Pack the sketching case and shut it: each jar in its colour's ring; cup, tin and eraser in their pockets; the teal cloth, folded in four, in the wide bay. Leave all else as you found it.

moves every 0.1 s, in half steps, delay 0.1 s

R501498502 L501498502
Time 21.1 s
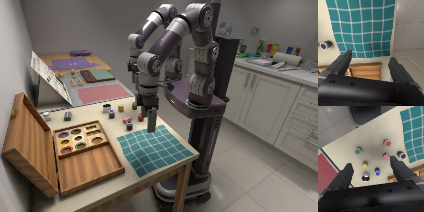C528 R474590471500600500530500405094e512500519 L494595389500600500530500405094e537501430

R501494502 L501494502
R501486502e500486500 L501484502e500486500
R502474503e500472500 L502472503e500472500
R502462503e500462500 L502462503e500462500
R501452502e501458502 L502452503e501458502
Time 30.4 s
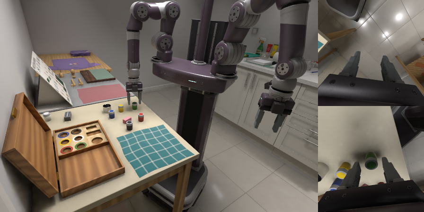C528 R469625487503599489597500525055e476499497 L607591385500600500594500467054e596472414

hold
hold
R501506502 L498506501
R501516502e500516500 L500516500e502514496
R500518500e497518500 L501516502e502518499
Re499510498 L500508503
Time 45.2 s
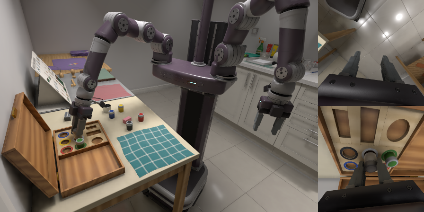C528 R416623404477594474576500434031e456512451 L607594384500600500594500467054e597475414

R500508503
R501508502
R501508502
R500510503
R500508503500500500510
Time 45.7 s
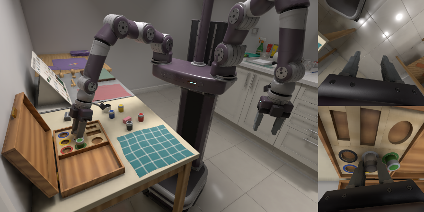C528 R416626404477594474576500434031e456515450 L607594384500600500594500467054e597475414

R501504502500500500507
R501500502
hold
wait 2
R500480503
R502464503
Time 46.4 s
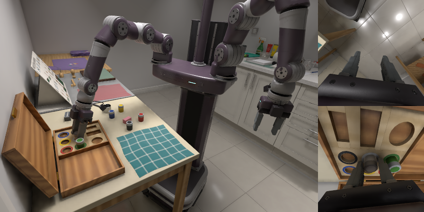C528 R416627404477594474576500434038e456516450 L607594384500600500594500467054e597475414

R516460510502496499500
R533464519506492498504
R558470531511486494500
R579478542515478493505
R593486549517474492500
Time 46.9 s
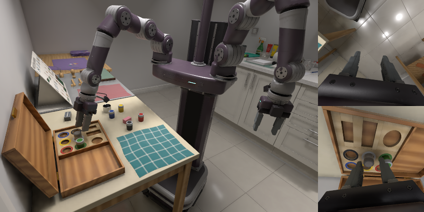C528 R423618408480595476579501439042e459505452 L607594384500600500594500467054e597475414

R597490551518474491504
R598494552520472489500
R598496552518472488503
R596498554517472489500
R595500552517472489500
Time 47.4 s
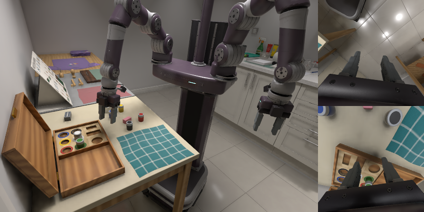C528 R448615421492599488592503462054e469494453 L607594384500600500594500467054e597475413

R587502548515476490500
R574506541514480492500
R546514525509488495500
R521520514
R506514508
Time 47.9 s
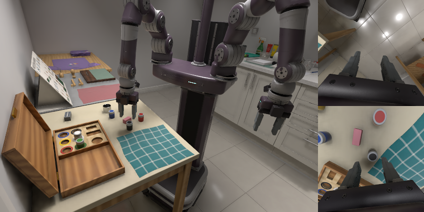C528 R469616432499600500598501481054e477492450 L608594384500600500594500467054e597475413

R502504503
hold
hold
R501512502
R500526500
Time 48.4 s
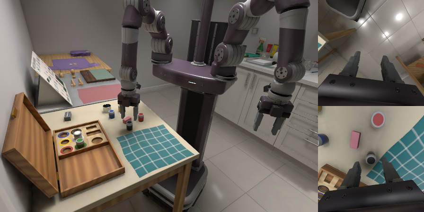C528 R470618433500600500598500481054e477493449 L607594384500600500594500467054e597475413

R500532500
R500530503499500498500
R500528503
R501522504
hold
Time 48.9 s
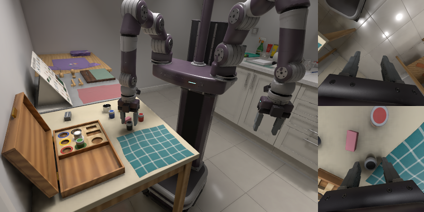C528 R470627433500600500598500481054e475501446 L607594384500600500594500467054e597475413

R498502501
hold
R500498503500500500473
R501498502
hold
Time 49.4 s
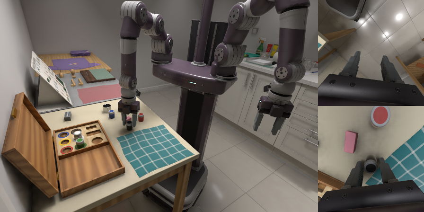C528 R470628433500600500598500481031e475502445 L607594384500600500594500467054e597475413

hold
hold
R500498503500500500495
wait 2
R498484501
R493468501
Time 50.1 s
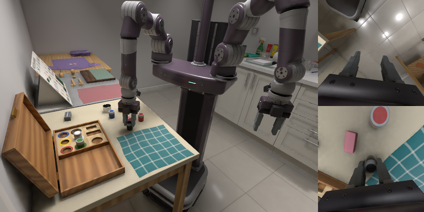C528 R470628433500600500598500481031e475502445 L607594384500600500594500467054e597475413

R472460497500496500500
R447462491500490500500
R424464484500484500500
R410468480500482500500
R404474479501482502500
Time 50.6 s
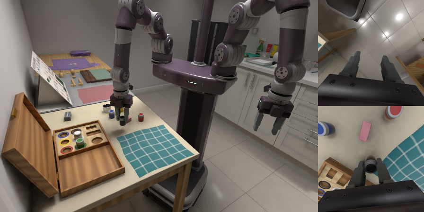C528 R459619430501600500599499488031e471496451 L608594384500600500594500467054e597475413

R403480478500480503500
R403486478500480503500
R400490477500480503500
R400496477498480501500
R403500478498480501500
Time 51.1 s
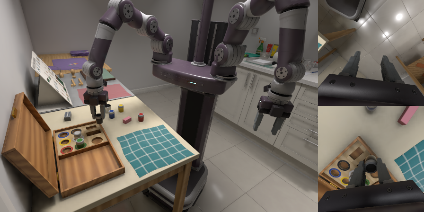C528 R432614423501600500600499507031e459501455 L607594384500600500594500467054e597475414

R407502479500482503500
R418506481500484503500
R445516485500490503500
R471526492
R488532497
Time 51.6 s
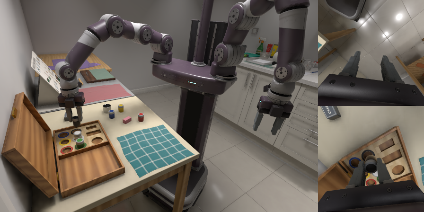C528 R410616417501600500597499522031e450516455 L607594384500600500594500467054e597475414

R497532500498500501500
R501520502
hold
hold
hold
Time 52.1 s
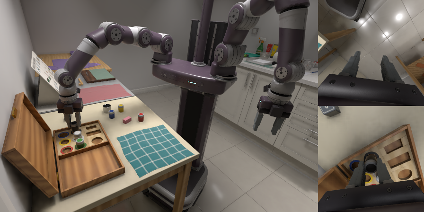C528 R408622417500600500597500522031e448522455 L607594384500600500594500467054e597475414

R503500500
R503504500
R503508500
R501508502
R501508502
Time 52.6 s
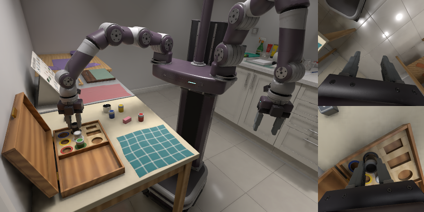C528 R409624416500600500597500522031e449523454 L607594384500600500594500467054e597475414

R500510503
R500510503
R501508502
R501506502500500500510
R501502502500500500507
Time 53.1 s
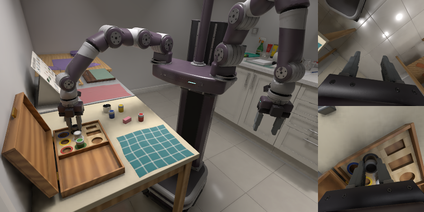C528 R409627416500600500597500522031e448525454 L607594384500600500594500467054e597475414

hold
hold
hold
hold
R500482503
R502464503
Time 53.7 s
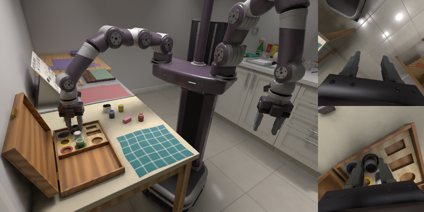C528 R409626417500600500597500522038e448526454 L607594384500600500594500467054e597475414

R515460509
R532468518498504501503
R556476529495512504500
R578482540494520505500
R589484547492524506500
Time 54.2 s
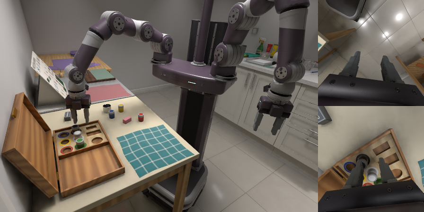C528 R418618421497600497599503516041e452512456 L607594384500600500594500467054e597475414

R591488547491524505505
R593490549491526502500
R593492549491526502503
R593494549491524502500
R594496548490524500503e533470497 Le498500501
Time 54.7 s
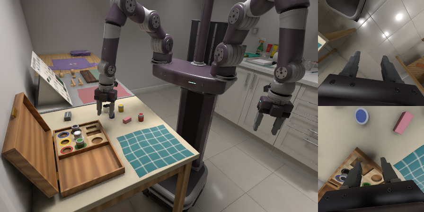C528 R443615434491599490599508492049e463494459 L607594384500600500594500467054e597475413

R594496548489524499500
R596498546490524497500
R597500548489524496500
R593500546488524494500
R586502541489520493500e540510486
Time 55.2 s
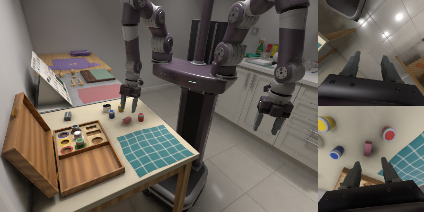C528 R468615447488598482595506468052e473489457 L607594384500600500594500467054e597475414

R574508535491514492503e541518490 Le502500499
R547516524495508494500e524524489
R522520511e506526482
R508516504e498518491 Le502500499
hold
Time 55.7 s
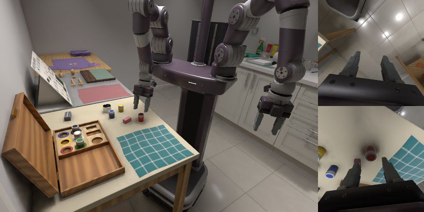C528 R482618454489597479591501459055e481494453 L608594384500600500594500467054e597475414

hold
hold
R500512503
R501524502
R500530500
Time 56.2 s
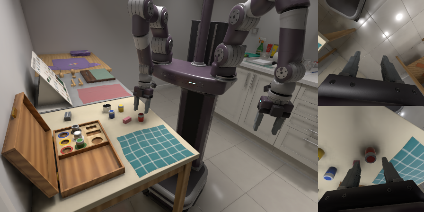C528 R482620454490597478591500459055e481496452 L608594384500600500594500467054e597475413

R498532501499500498500
R500528503
R500520503
R500510503
hold
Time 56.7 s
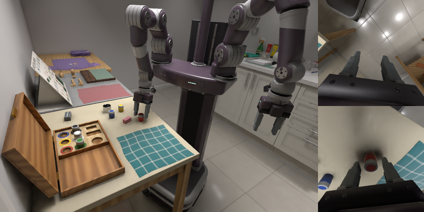C528 R482628454490597478591500459055e479505449 L607594384500600500594500467054e597475413

R501500502
R501500502500500500472
R500498503
hold
hold
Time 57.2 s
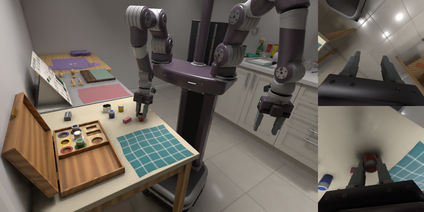C528 R482628454490597478591500459031e479506448 L607594384500600500594500467054e597475413

hold
R500500503500500500495
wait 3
R498482501
R495464497
R481458482500502500500
R463458463501504502500
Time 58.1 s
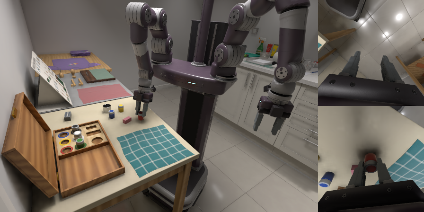C528 R481624453490597478591500459031e479501450 L607594384500600500594500467054e597475413

R446460446500506503500
R435464434500506503500
R429470434500506503500
R426474433498508501500
R428476432498508501500
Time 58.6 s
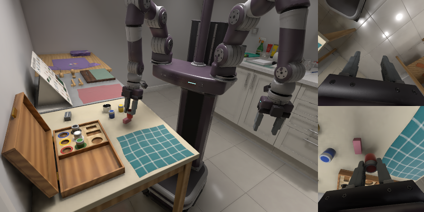C528 R467615438488597479589501455031e477489457 L607594384500600500594500467054e597475413

R426478433498506501500
R426480433498506501500
R425482435500508500500
R425484435498508501500
R425486435498506501500
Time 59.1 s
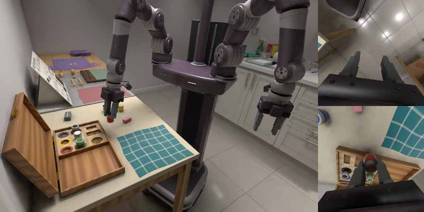C528 R447609419487597480586501448031e471491456 L607594384500600500594500467054e597475413

R425488435498506501500
R426492433498508501500
R425498432498508501500
R428506432497506500500
R431518432497506500500
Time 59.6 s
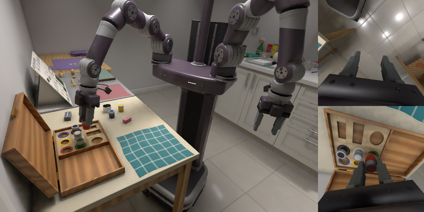C528 R427607399486597481582501443031e464503451 L607594384500600500594500467054e597475414

R436530439498506501500
R455544459
R474554477497504502500
R490548490
R499536498498500501500
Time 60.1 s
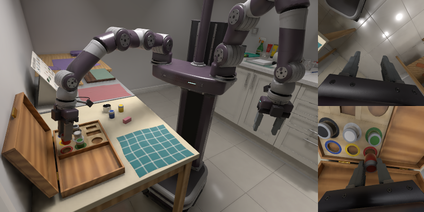C528 R412617385486597482579500439031e458528445 L607594384500600500594500467054e597475414

R502520503
hold
R500500503
hold
hold
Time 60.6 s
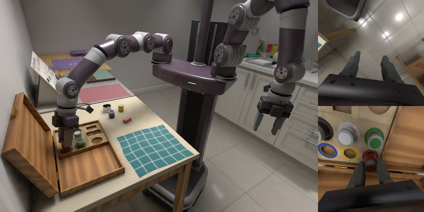C528 R412622385486597481579500439031e458533445 L607594384500600500594500467054e597475414

hold
R501502502
R498506501
R498508501
R498508501
R501508502
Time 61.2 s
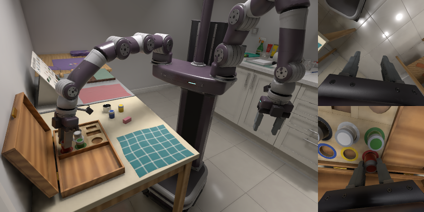C528 R412624385486597481579500439031e457536445 L607594384500600500594500467054e597475414

R502510503
R500508503
R500508503500500500510
R500504503500500500507
hold
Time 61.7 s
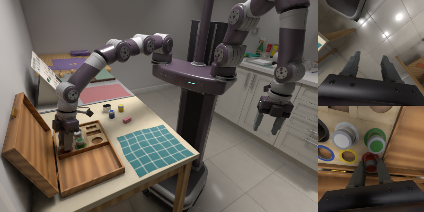C528 R412627385486597481579500439033e457539445 L607594384500600500594500467054e597475414

hold
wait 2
R501480502
R501462504
R508460519
R516468539500502500503
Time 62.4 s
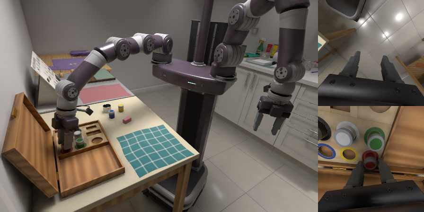C528 R412623385486597481579500439038e457535445 L607594384500600500594500467054e597475414

R527472563499508498500
R537478588499512498500
R541482600500514497500
R544486603500514497504
R544490603500514497500e503432533 Le498500501
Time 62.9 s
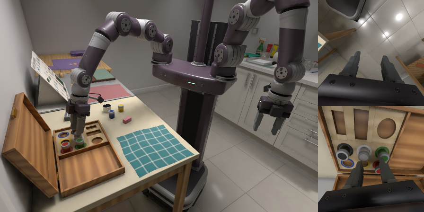C528 R419616403484597481574499433041e459510451 L607594384500600500594500467054e597475414

R544494603500514497500
R542496604500514497500
R542498604502514499505
R541496603502514499500
R542498604502514499500
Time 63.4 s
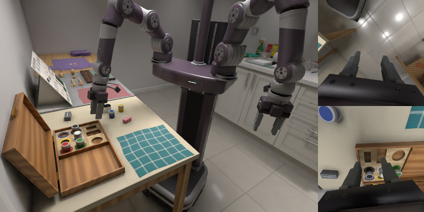C528 R431615431483597482565498424050e460495461 L607594384500600500594500467054e597475414

R542500604502514499500
R541500606502516499504
R541502606502516499500
R541504603503514500500
R539506594503512500500
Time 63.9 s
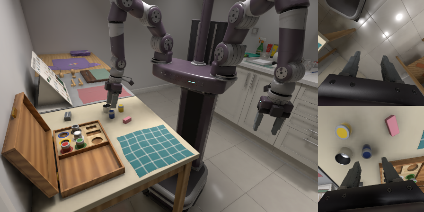C528 R442614459481597485554498416054e459489472 L607594384500600500594500467054e597475414

R534510581504510502500
R520516553
R508520527
R503514510
R501506504500502500500
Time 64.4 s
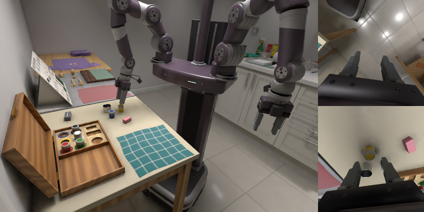C528 R449618477479597488548500412054e454493480 L607594385500600500594500467054e597475414

R501500502
hold
hold
hold
R498500501
R498502501
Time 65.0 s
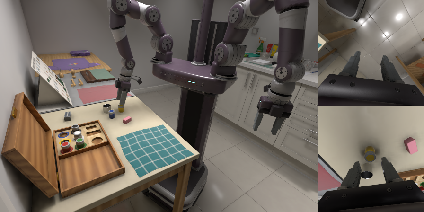C528 R449618477479597488547500412054e453494479 L607594384500600500594500467054e597475414

hold
hold
R500498500
hold
R501506502
R501518502
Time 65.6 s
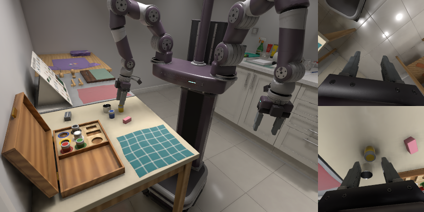C528 R449619477479597488547500412054e453494479 L607594384500600500594500467054e597475414

R500526503
R500530503
R501530502
R501524502
R501516502
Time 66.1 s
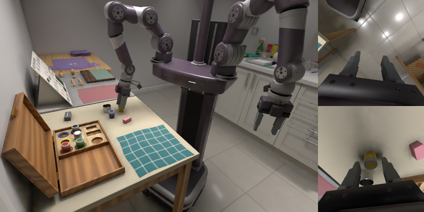C528 R449627477479597489547500412054e449502477 L607594384500600500594500467054e597475414

R501506502
R501500502
hold
R501498502500500500473
hold
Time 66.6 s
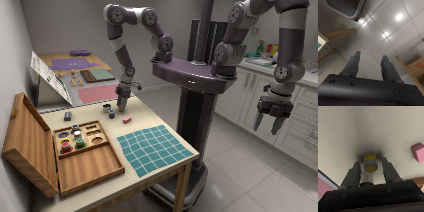C528 R449628477479597488547500412051e448504477 L607594384500600500594500467054e597475414

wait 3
R498500501500500500495
hold
hold
R500478500
R496456495
R484440477500496500500
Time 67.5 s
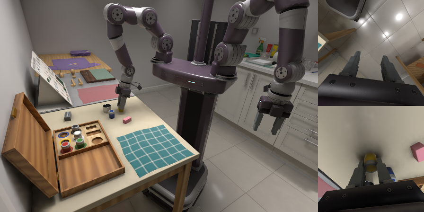C528 R449626477479597489547500412031e449502477 L607594384500600500594500467054e597475414

R472432456500492500500
R460438437500490500500
R452450423499490498500
R446462416497490500500
R445472411497488500500
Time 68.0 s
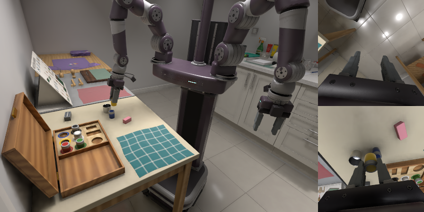C528 R441611463480597487553500415031e460486476 L608594384500600500594500467054e597475414

R445482408497488500500
R445486408498488501500
R448490409498488501500
R448494409498490501500
R448498409500490503500
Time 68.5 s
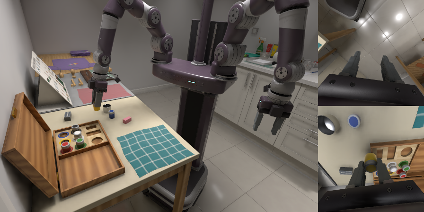C528 R426606438482597485562499422031e460488468 L607594384500600500594500467054e597475414

R448500409500490503500
R448504409498488501500
R448512409498488501500
R451522409498490501500
R456532415500490503500
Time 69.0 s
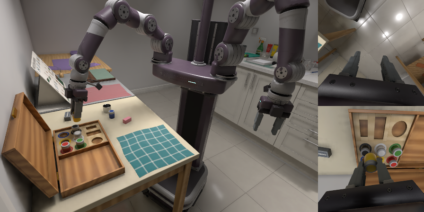C528 R411607412484597484570500428031e456503457 L607594384500600500594500467054e597475414

R469546438
R481554464497496502500
R490550485
R498538497
R500522503
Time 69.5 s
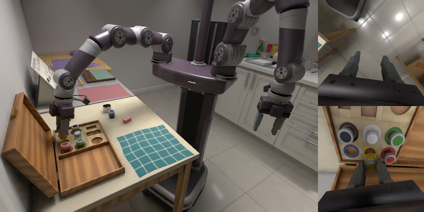C528 R404619396484597483574500432031e453525450 L607594384500600500594500467054e597475414

hold
hold
hold
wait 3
R502498503
hold
